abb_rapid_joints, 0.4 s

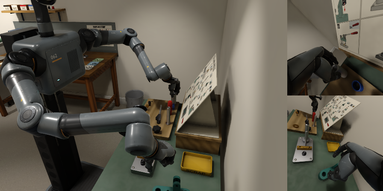R joints 53 43 -32 62 87 -77 -42, 683 -240 173, -12 5 -99, 50 86 -2, 32, tips 17 13 123, 27 80 125, 6 44 75, -13 40 67. L joints 52 75 -79 105 45 -84 129, 559 407 96, 0 0 -100, -26 -97 0, 25, tips 17 -26 124, 25 -67 124, 6 -68 125, -13 -40 64. Torso joints 708. Base. Camera 866 -736 742, -36 80 -48, 92 39 -4
T_ROB_R: MoveAbsJ [53.3,42.6,-31.6,61.8,87.5,-77.3,-42.3], vmax, fine, tool0;
T_ROB_R: g_MoveTo 32.4;
T_ROB_R: Set_thumb [16.8,12.9,123.5];
T_ROB_R: Set_index [26.5,79.9,125.1];
T_ROB_R: Set_middle [5.6,43.6,75.3];
T_ROB_R: Set_ring [-13.1,40.3,67.3];
T_ROB_L: MoveAbsJ [51.7,74.8,-78.5,104.9,45.1,-83.5,128.7], vmax, fine, tool0;
T_ROB_L: g_MoveTo 24.8;
T_ROB_L: Set_thumb [17.0,-25.8,123.5];
T_ROB_L: Set_index [25.3,-66.6,124.4];
T_ROB_L: Set_middle [5.6,-67.7,124.6];
T_ROB_L: Set_ring [-13.2,-40.2,64.0];
Set_torso [708.0];
Set_base [0.0,0.0,0.0];

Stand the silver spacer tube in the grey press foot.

T_ROB_R: MoveAbsJ [53.3,42.6,-31.6,61.7,87.5,-77.3,-42.3], vmax, fine, tool0;
T_ROB_R: g_MoveTo 32.6;
T_ROB_R: Set_thumb [17.0,12.8,123.5];
T_ROB_R: Set_index [26.5,80.1,125.2];
T_ROB_R: Set_middle [5.6,43.6,74.6];
T_ROB_R: Set_ring [-13.1,40.2,67.3];
T_ROB_L: MoveAbsJ [55.2,77.5,-76.8,112.7,44.0,-90.6,125.0], vmax, fine, tool0;
T_ROB_L: g_MoveTo 9.1;
T_ROB_L: Set_thumb [18.8,-44.1,118.5];
T_ROB_L: Set_index [24.3,-58.4,121.6];
T_ROB_L: Set_middle [5.6,-57.6,120.8];
T_ROB_L: Set_ring [-13.2,-40.3,59.1];
